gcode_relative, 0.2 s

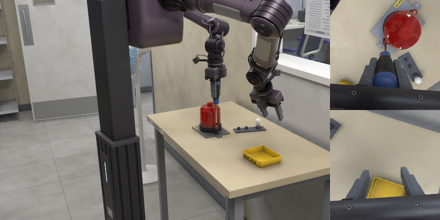R 428 -248 944, 48 13 -87, 26 -97 0, 55. L 379 49 973, 0 0 -100, 88 48 0, 29. Base. Camera -651 -1378 1476, 45 84 -31, 87 -49 -5

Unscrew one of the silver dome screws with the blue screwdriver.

T2 G91 G1 X0.5 Y0.3 Z0.0 A0.1 B0.5 C2.7 S0.0
